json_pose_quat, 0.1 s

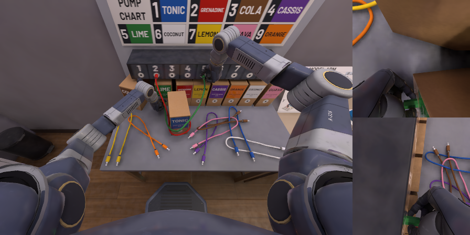R 661 -150 1043, 53 53 -67, -18 -70 -69, 3, tips 5 37 121, 15 64 127, 7 45 63, -10 43 56, -22 42 51. L 639 79 857, 57 -64 -51, 18 -51 84, 4, tips 8 -35 123, 17 -62 127, 6 -46 62, -10 -43 55, -22 -43 50. Base. Head 0 55. Camera 101 0 1443, 57 0 -82, 0 -100 0
{"right": {"position": [0.661, -0.150, 1.043], "rotation": [0.341, -0.893, 0.185, -0.226], "gripper": 0.003, "thumb": [0.005, 0.037, 0.121], "index": [0.015, 0.064, 0.127], "middle": [0.007, 0.045, 0.063], "ring": [-0.010, 0.043, 0.056], "little": [-0.022, 0.042, 0.051]}, "left": {"position": [0.639, 0.079, 0.857], "rotation": [0.443, 0.840, 0.224, 0.221], "gripper": 0.004, "thumb": [0.008, -0.035, 0.123], "index": [0.017, -0.062, 0.127], "middle": [0.006, -0.046, 0.062], "ring": [-0.010, -0.043, 0.055], "little": [-0.022, -0.043, 0.050]}, "base": [0.000, 0.000, 0.000], "head": [0.000, 0.960]}

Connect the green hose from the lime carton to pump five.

{"right": {"position": [0.659, -0.155, 1.044], "rotation": [0.348, -0.893, 0.164, -0.235], "gripper": 0.007, "thumb": [0.006, 0.033, 0.121], "index": [0.015, 0.066, 0.127], "little": [-0.021, 0.041, 0.051]}, "left": {"position": [0.638, 0.085, 0.858], "rotation": [0.451, 0.837, 0.202, 0.236], "gripper": 0.008, "thumb": [0.008, -0.032, 0.123], "index": [0.016, -0.065, 0.126], "little": [-0.022, -0.042, 0.051]}, "head": [0.001, 0.958]}
